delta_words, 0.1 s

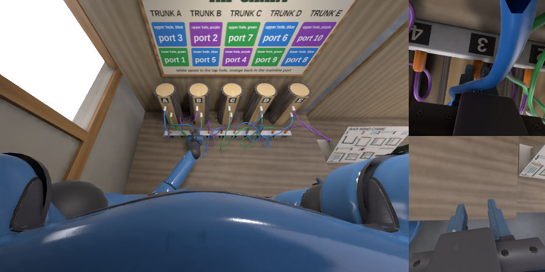R 550 645 115, 22 84 50, 91 -36 19, 36. L -58 819 466, -1 49 87, -100 -1 0, 15. Base. Head 0 62. Camera 1738, 0 88 47, 100 0 0

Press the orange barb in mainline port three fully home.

R away 1 L right 0 tipnear 1 close 15 B500500500
